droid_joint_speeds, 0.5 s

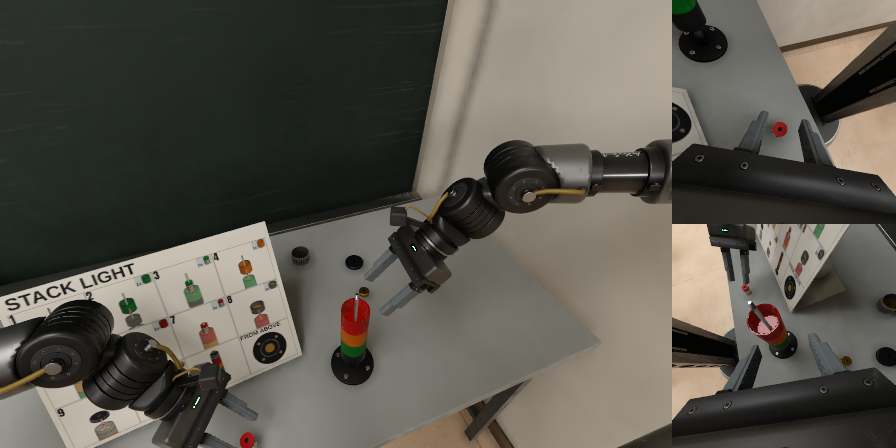R joints 100 59 -110 124 -41 14 70, 439 -200 200, 2 64 -77, 100 -3 0, 66. L joints 67 36 -90 120 -57 3 48, 330 72 73, -32 -56 -77, -87 50 0, 43. Torso joints 756. Base. Head -17 41. Camera 129 -26 660, 72 -22 -66, -29 -96 0

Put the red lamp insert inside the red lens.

[-0.25, -0.28, 0.03, -0.61, 0.20, -0.14, 0.13, 0.40, 0.00, 0.00, 0.00, 0.01, 0.00, -0.01, 0.01, 0.60, -0.001, 0.000, 0.000, 0.000, 0.00, 0.00]
